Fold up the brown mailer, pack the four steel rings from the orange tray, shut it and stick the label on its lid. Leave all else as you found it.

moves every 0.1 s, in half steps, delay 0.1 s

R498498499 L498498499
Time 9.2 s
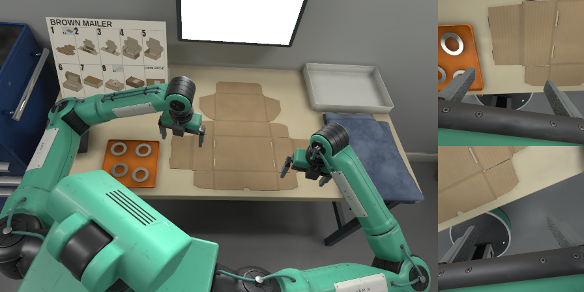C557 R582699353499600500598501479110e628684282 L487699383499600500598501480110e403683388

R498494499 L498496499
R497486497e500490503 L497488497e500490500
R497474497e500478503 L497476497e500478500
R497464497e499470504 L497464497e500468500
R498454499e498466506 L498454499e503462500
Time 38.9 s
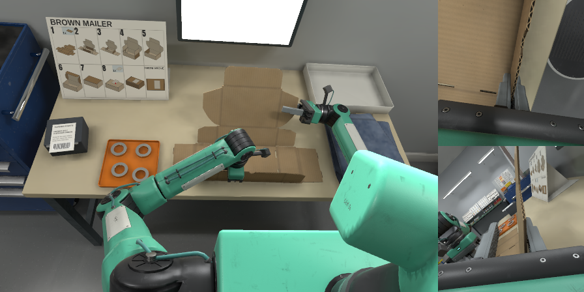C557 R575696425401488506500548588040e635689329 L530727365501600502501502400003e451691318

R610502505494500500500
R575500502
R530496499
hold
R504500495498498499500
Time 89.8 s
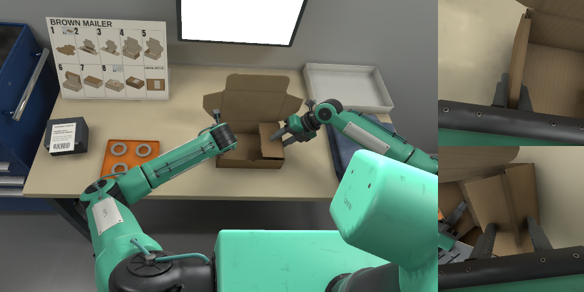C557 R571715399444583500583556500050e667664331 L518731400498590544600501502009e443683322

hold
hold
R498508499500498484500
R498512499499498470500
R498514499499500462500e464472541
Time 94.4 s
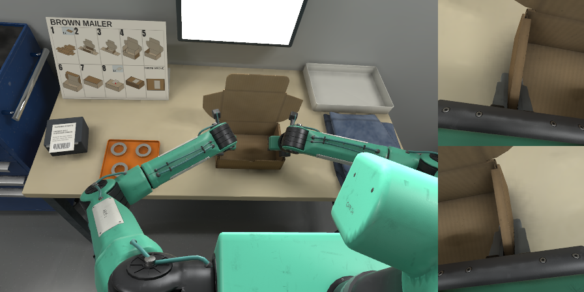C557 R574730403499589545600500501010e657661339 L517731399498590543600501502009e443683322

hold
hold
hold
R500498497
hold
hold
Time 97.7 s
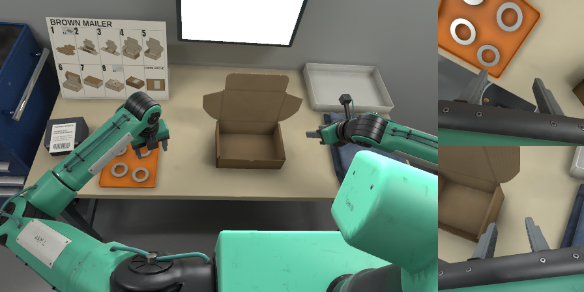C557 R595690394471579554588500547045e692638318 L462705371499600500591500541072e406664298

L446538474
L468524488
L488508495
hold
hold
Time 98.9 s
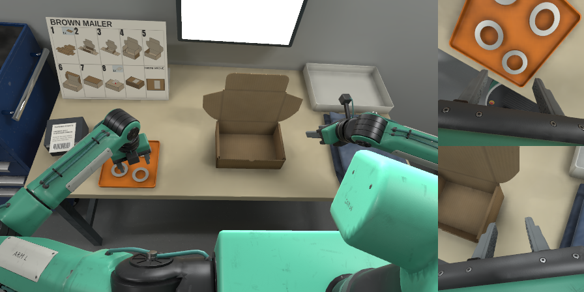C557 R596690394471579554588500547045e692638318 L450712365499600500591501542072e400660287

hold
L503532505
L506562511e515524510
L506572508
L502560504
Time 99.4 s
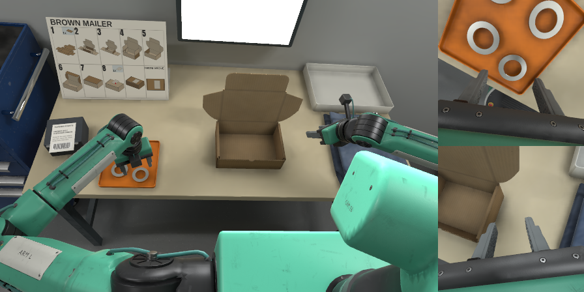C557 R596690394471579554588500547045e692638317 L451723367499600500591501542072e402663288

L501554498
L501542498
L501524498
hold
hold
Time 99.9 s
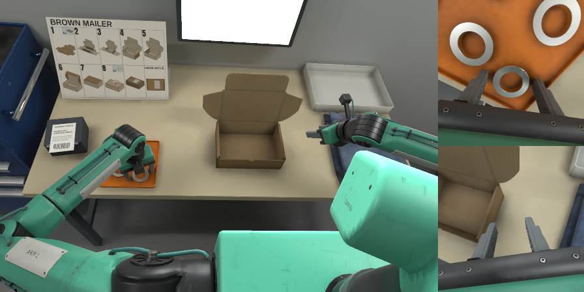C557 R596690394471579554588500547045e692638317 L451732367499600500591501542072e404667288

hold
L500498497500500500460
L500498497500500500460
L500498497500500500460
L500498500500500500490
L500498500500500500490
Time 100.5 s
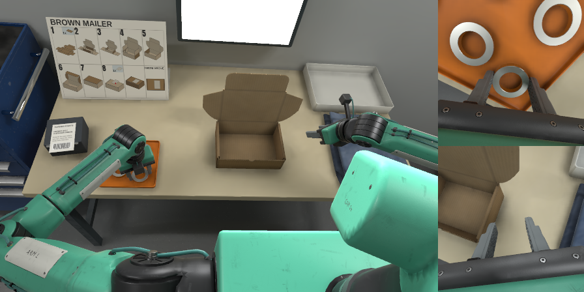C557 R596690394471579554588500547045e692638317 L451732367499600500591501542055e404667287

L501498498500500500490
L500484497
L500462497
L503436500
L511416502
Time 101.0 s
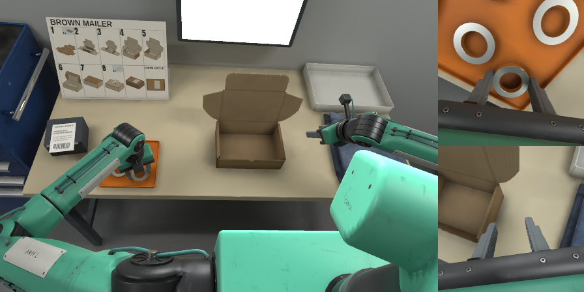C557 R596690394471579554588500547045e692638317 L451729367499600500591501542055e403666287

L525406508
L543408514
L557422529
L568438546500504500500
L568456562500510500500
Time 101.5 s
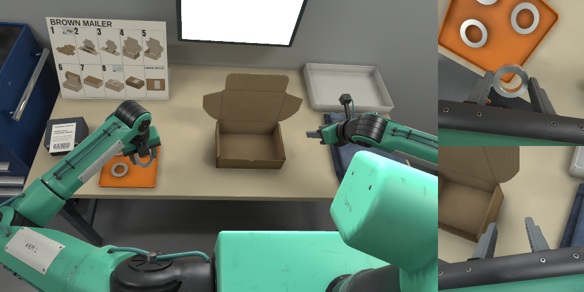C557 R596690394471579554588500547045e692638317 L459707370499600500591501542055e405663296

L565468575500516500500
L568476578500522500500e559488591
L572482573503524500500e556474588
L579488561503522500500e560484577
L590496546501520498500e571502567
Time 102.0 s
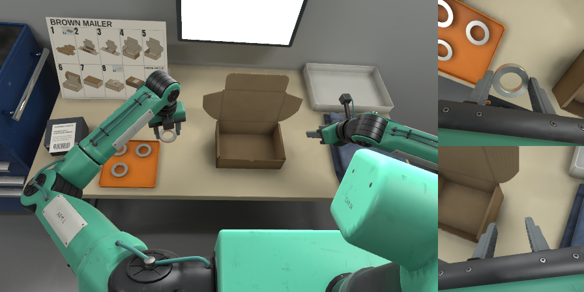C557 R596690395471579554588500547045e692638317 L479699391499600500597501525055e423663323

L599502533500518500500e575506560
L602504526502518501500
L602506520503516500500
L603508516501514498500
R498498499 L603510513501512498500
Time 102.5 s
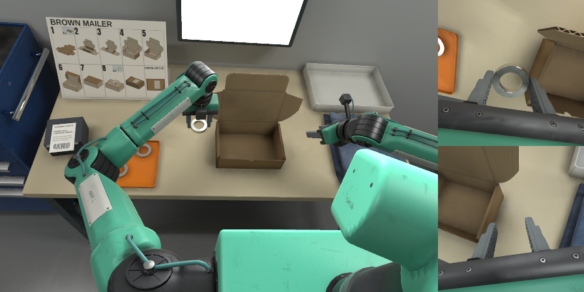C557 R596690394471579554588500547045e692638317 L503700400499600500599501511055e439664335

L604512509500510500500
L603516507500506500500
L602518504501504498500
L601522503501504498500
L601526503501504498500e585498521
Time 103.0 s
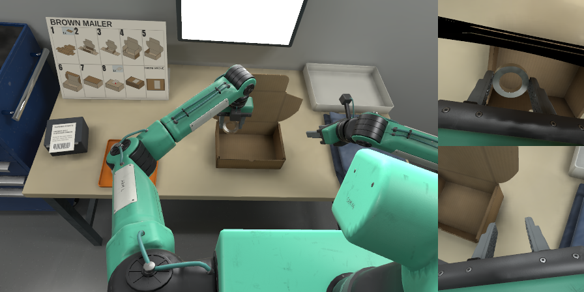C557 R596690395471579554588500547045e692638317 L530705403499600500600501503055e461666343

L595534503500504500500
L590546504
L569564500501502498500
L538584499
L510586498
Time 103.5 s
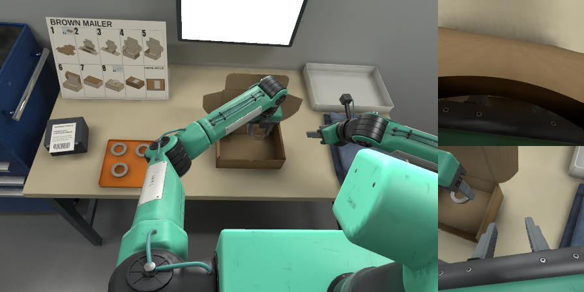C557 R596690395471579554588500547045e692638317 L555716404499600500600501500055e482668346

L498570499
L496542499
L497518497
hold
hold
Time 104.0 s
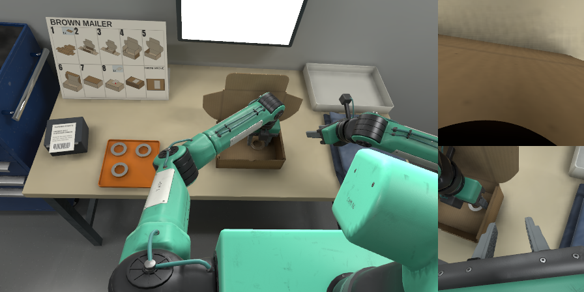C557 R596690395471579554588500547045e692638318 L557732404500600500600500500055e486673343

hold
hold
hold
L497496497
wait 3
L497498497500500500517
hold
hold
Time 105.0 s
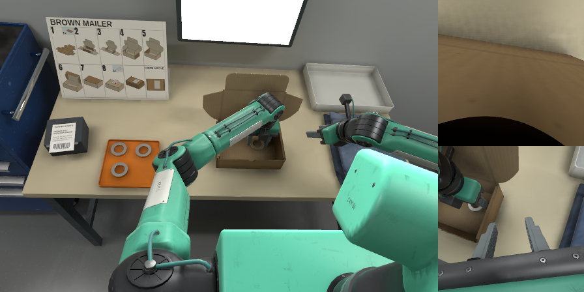C557 R596690395471579554588500547045e692638317 L556732404500600500600500500066e486673343

hold
L498482499
L498454499
L491426498e486474517
L481410497e474466520
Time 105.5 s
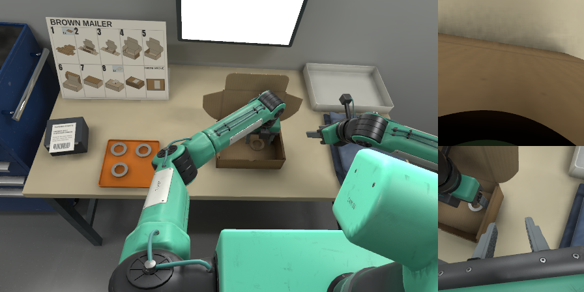C557 R596690395471579554588500547045e692638317 L556728404500600500600500500072e485672344

L459414496
L432430493
L406446492
L395458493
L392468493
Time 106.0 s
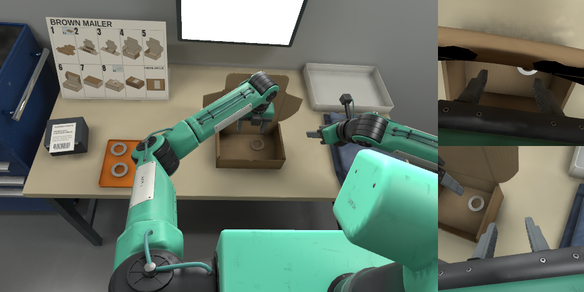C557 R596690395471579554588500547045e692638317 L540707403500600501600500500072e466666345

L393474492
L393478492e418486479
L392480493
L392482493
L390486492
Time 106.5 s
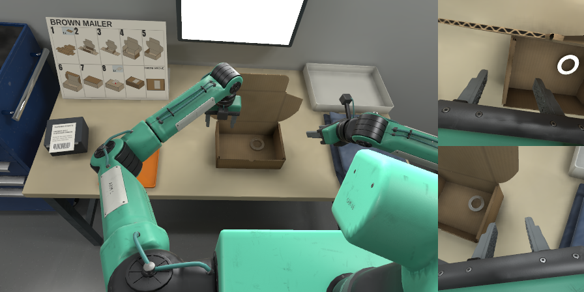C557 R596690395471579554588500547045e692638317 L515702402500600501600500500072e448664340

L389488493
L390490492
L393492489
L393498486
L396508479
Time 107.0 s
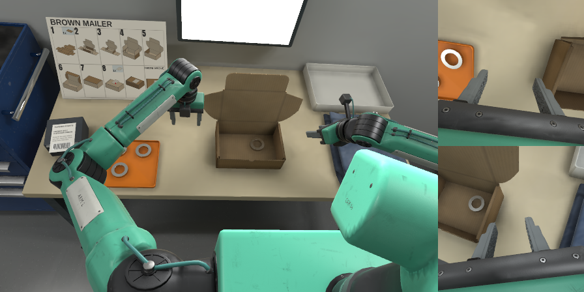C557 R596690395471579554588500547045e692638317 L487699400500600500600500500072e429661329

L400520469e437486445
L401530467502500501500
R500498497 L403540471
L415544479
L433544489
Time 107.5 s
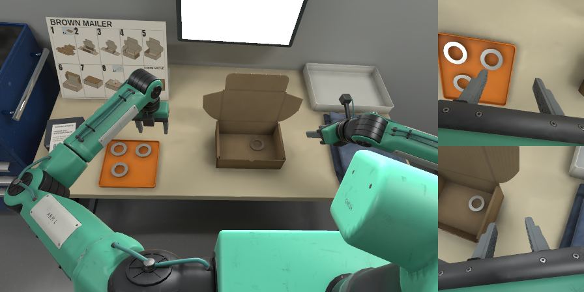C557 R596690394471579554588500547045e692638317 L460705393500600501600500500072e412658313

L456534493
L480516496
hold
hold
hold
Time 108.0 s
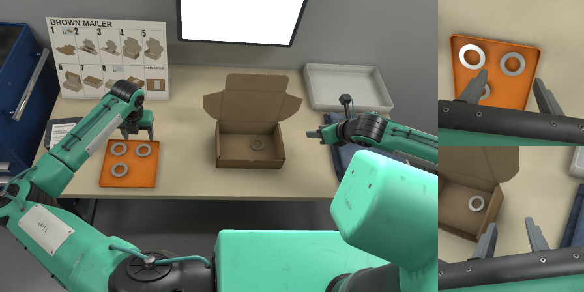C557 R596690394471579554588500547045e692638317 L450712392500600500600500500072e409659308

hold
L503498500
L504498498
L504498498
hold
hold
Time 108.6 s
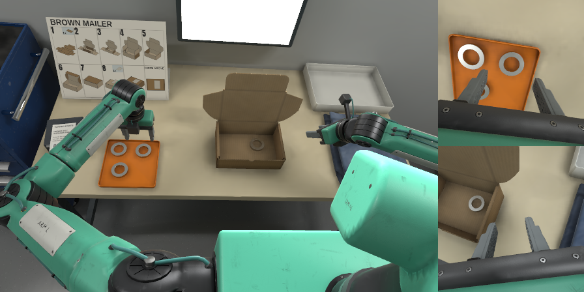C557 R596690394471579554588500547045e692638317 L450712392499600501600501500072e409659308

hold
L500532497
L501562496
L501572496
L501562498
L500554497
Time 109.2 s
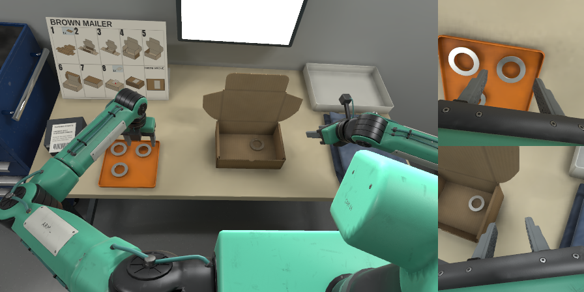C557 R596690394471579554588500547045e692638317 L451723391500600500600500500072e411662307

L500542497
L500522497
L501506498
hold
hold
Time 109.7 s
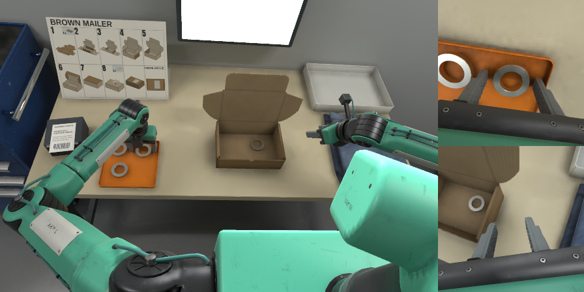C557 R596690394471579554588500547045e692638317 L451732391500600500600500500072e412666307

L500498497500500500460
L500498497500500500460
L500498497500500500460
L500498500500500500490
L500498500500500500490
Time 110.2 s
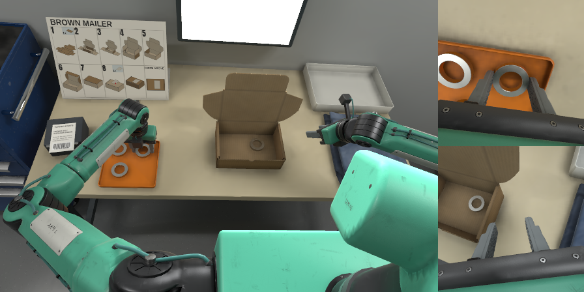C557 R596690394471579554588500547045e692638317 L451732391500600500600500500054e412666307

L501498498500500500490
L500494497
L500474497
L501448498
L507424498
L515410498500500500490e492470515
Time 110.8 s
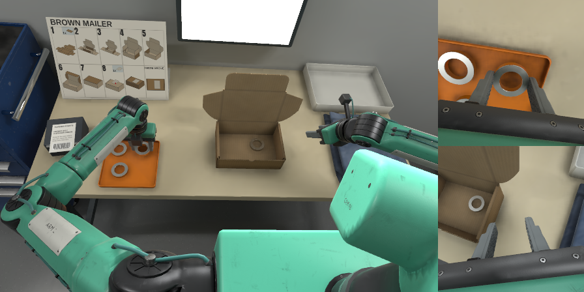C557 R596690395471579554588500547045e692638317 L451727391500600500600500500053e411664307

L537404498500500500490e499472523
L555410495500500500490
L575426494
L587442494
L597458492
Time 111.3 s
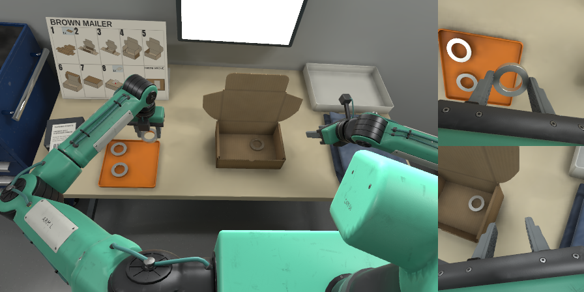C557 R596690394471579554588500547045e692638317 L461705391499600501600501500053e412659312

L603470492
L606484491
L607496493
L606502494
L606506497e562500551
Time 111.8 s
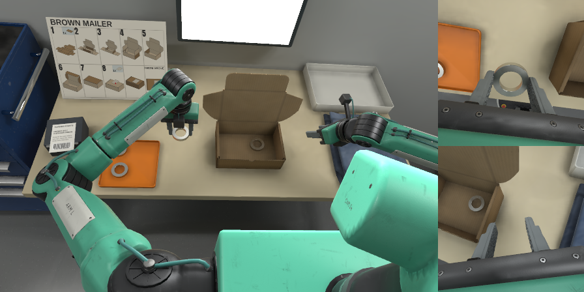C557 R596690394471579554588500547045e692638317 L491699390499600500600501500053e428664327

L605508496e559488551
L605510496e566496547
L605512496
L603514497
L603516497
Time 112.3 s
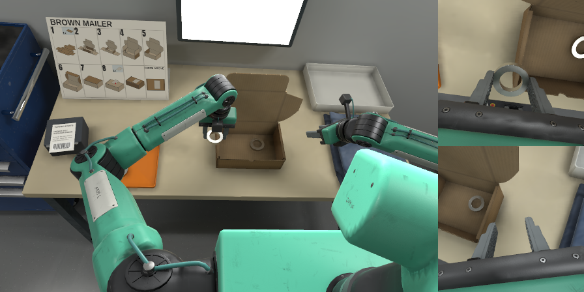C557 R596690394471579554588500547045e692638317 L517702389499600500600501500053e442664337

L603520497
L600524497
L599532496
L593542496
L584554499e576514508
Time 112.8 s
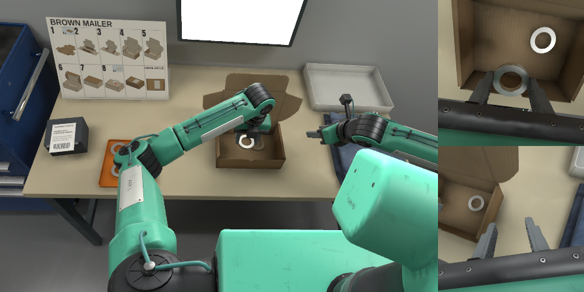C557 R596690394471579554588500547045e692638317 L544709389499600500600501500053e465668343

L555574498e552520498
L524586500e530526487
L504578498e514526483
L497556497
L497528497
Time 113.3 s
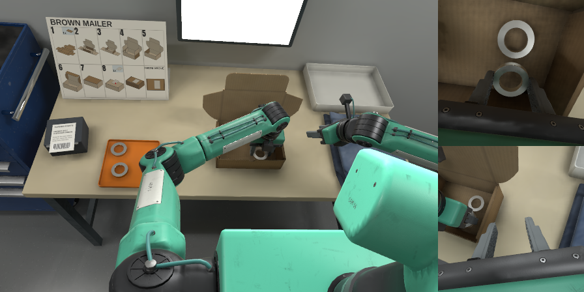C557 R596690395471579554588500547045e692638318 L557728389499600500600501500053e477674342

L497508497
hold
hold
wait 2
L496498499
hold
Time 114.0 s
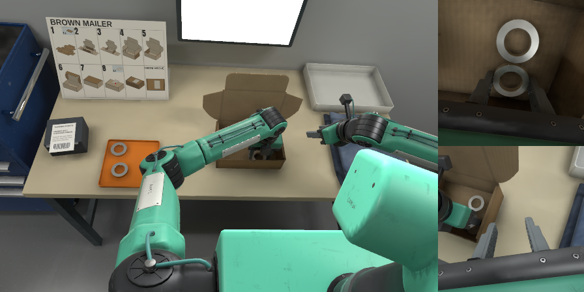C557 R596690394471579554588500547045e692638317 L557732389499600501600501500053e477675341

hold
L497496497
hold
hold
L498498499500500500519
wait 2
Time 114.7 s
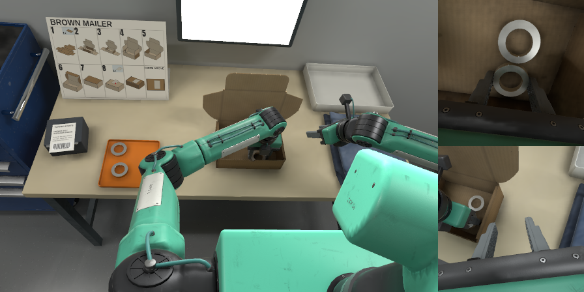C557 R596690394471579554588500547045e692638317 L556732389499600501600501500054e477676341

hold
L498482499
L498454499
L491426498
L477406496
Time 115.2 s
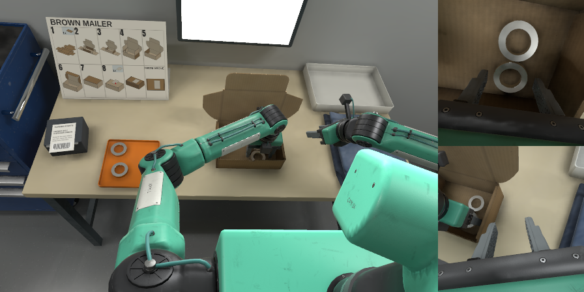C557 R596690395471579554588500547045e692638317 L556728390499600501600501500072e476674342

L452410498500502500500
L422428498500504500500
L401448498499504502500e417476494
L392460499497504500500e411476489
L389468499498506499500
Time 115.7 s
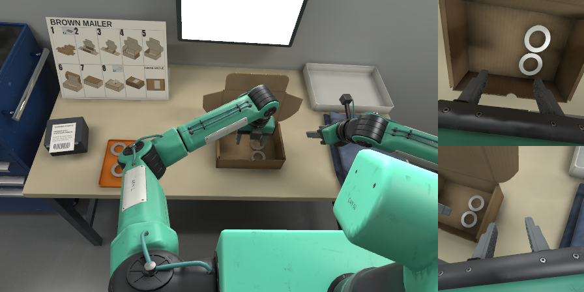C557 R596690394471579554588500547045e692638317 L539707389499600501600501497072e457666342

L387474499500506500500
L386478496500510500500
L387482492499514502500
L387484489499518502500
L387486486500522500500
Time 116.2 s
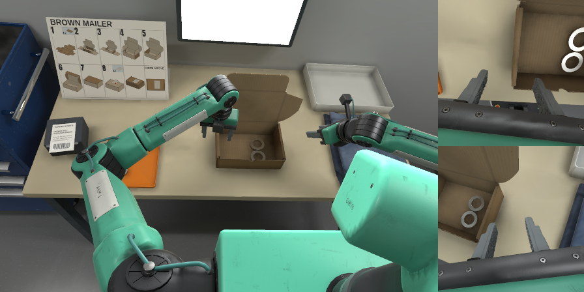C557 R596690394471579554588500547045e692638317 L510701389500600501599500488072e434662332

L387488486500524500500
L388492482500524500500e423468449
L388494479502524501500
L389498478502524501500
L390504473499526502500
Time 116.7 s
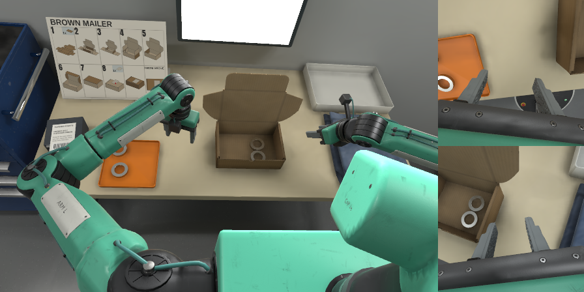C557 R596690394471579554588500547045e692638317 L483699385500600501595500468072e416656320

L393508468499528502500
L394514463500526500500
L395518462500524500500
L396524465500518500500
L400532469500510500500
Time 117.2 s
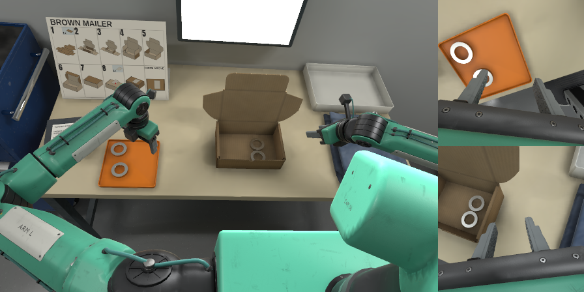C557 R596690394471579554588500547045e692638317 L454702376500600501585500447072e400648300

L410538475
L428544482500502503500
L454536489
L480516493
hold
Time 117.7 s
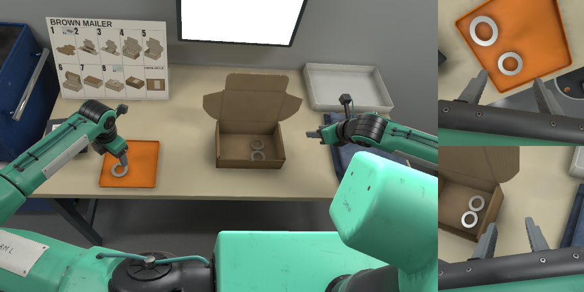C557 R596690394471579554588500547045e692638317 L433712371500600501582501442072e394643287

hold
hold
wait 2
L504498498
L506498500
L504498498
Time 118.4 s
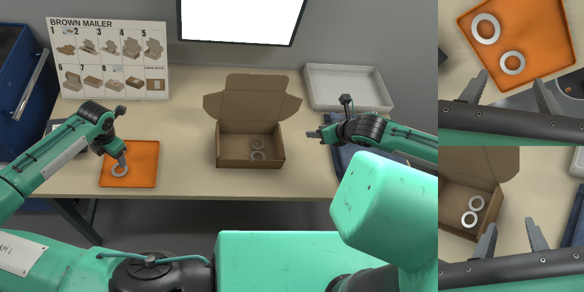C557 R596690394471579554588500547045e692638318 L433712371499600501582501442072e394643287

hold
hold
L503532497e505506507
L504564498
L503570500
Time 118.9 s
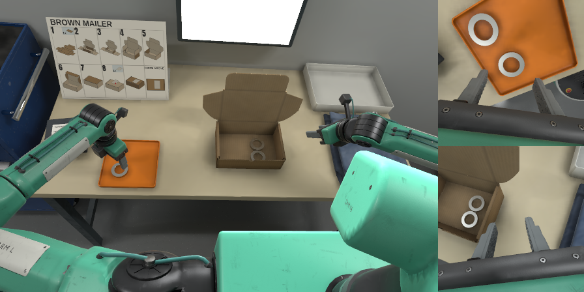C557 R596690394471579554588500547045e692638317 L433717370499600501582501442072e394644287

L501562498
L500550497
L503542497
L501524498
hold
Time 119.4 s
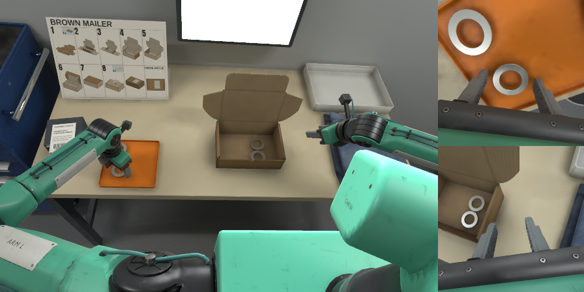C557 R596690394471579554588500547045e692638317 L434732370499600500582501442072e396650289

hold
L501496498
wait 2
L501498498500500500460
L501498498500500500460
L501498498500500500460
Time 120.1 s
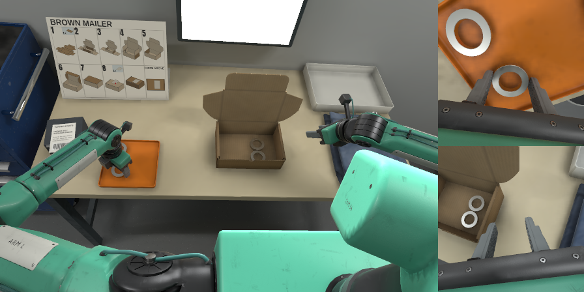C557 R596690394471579554588500547045e692638317 L434732371499600501582501442056e396650289

L501498498500500500490
L501498498500500500490
L501498498501500498490
L500484497
L500462497500500500500
L504434501
L511412502
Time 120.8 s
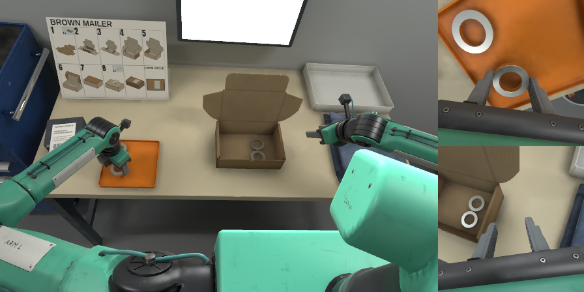C557 R595690394471579554588500547045e692638317 L434727371500600501582501442055e396649288

L526402507
L546404514
L568422525500498500500
L583444535500494500500
L591464545498490499500e544524581
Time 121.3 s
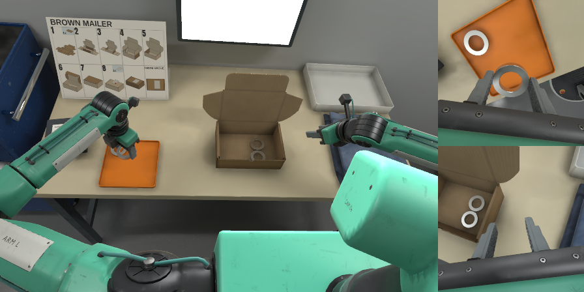C557 R596690394471579554588500547045e692638317 L445705375500600501582501443055e396645293

L594472550498484499500
L594478553500480500500
L596484552502478501500
L597488547502476501500
L599490541501476498500
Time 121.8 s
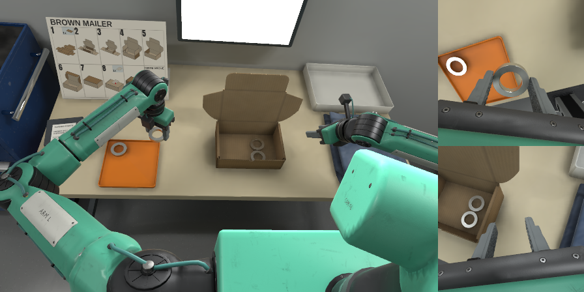C557 R596690395471579554588500547045e692638317 L470699389499600500591501458055e410652314

L602494536501476498500
L604498527500478500500
L606502521500478500500e578512560
L608504520501478498500
L606506518501478498500
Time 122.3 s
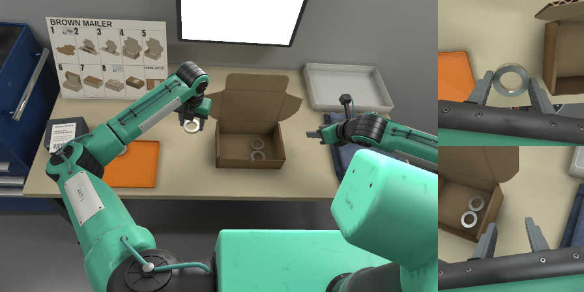C557 R596690394471579554588500547045e692638317 L500700399499600500598501480055e434658335

L606508515501480498500
L604516514500482500500
L601528512500484500500
L594544511501486498500
L580564509503490500500
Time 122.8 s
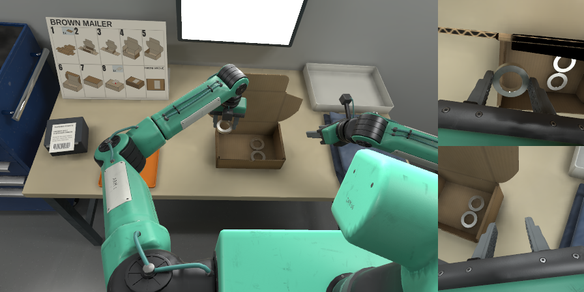C557 R596690395471579554588500547045e692638317 L527706403499600500600501497055e457663344

L556582506503494500500
L528596501
L508594499501498498500e523530488
L500574497
L496544499
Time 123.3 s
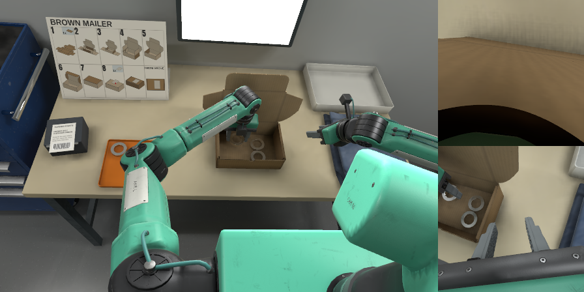C557 R596690395471579554588500547045e692638317 L536729404499600501600501500055e466671342

L497520497
hold
hold
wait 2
L494496498
hold
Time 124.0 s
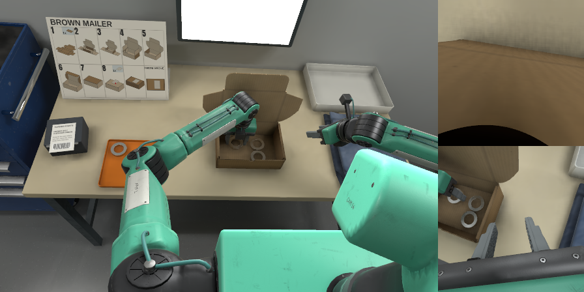C557 R596690394471579554588500547045e692638317 L536732404499600501600501500055e467672341

hold
hold
L497498497500500500517
hold
hold
hold
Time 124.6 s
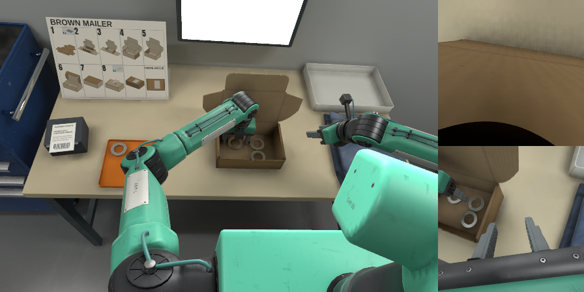C557 R596690394471579554588500547045e692638317 L535732404499600501600501500072e466672341

L498484499
L498456499
L496426499
L490408496
L474404493
